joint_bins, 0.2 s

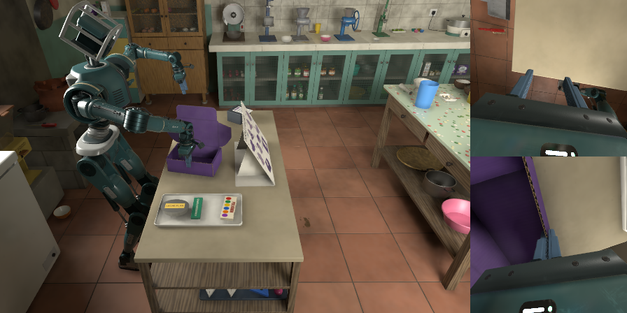R joints 93 34 -121 97 88 -60 75, 453 -165 64, 0 -1 -100, -21 -98 1, 3. L joints 75 98 -77 121 87 -77 23, 351 439 215, 20 -1 -98, -1 -100 1, 60. Torso joints 423. Base. Camera 734 -1469 980, -3 83 -55, 100 3 -1

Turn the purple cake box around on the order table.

129 135 123 144 119 131 197 0 127 128 126 128 126 131 128 139 132 128 128 128
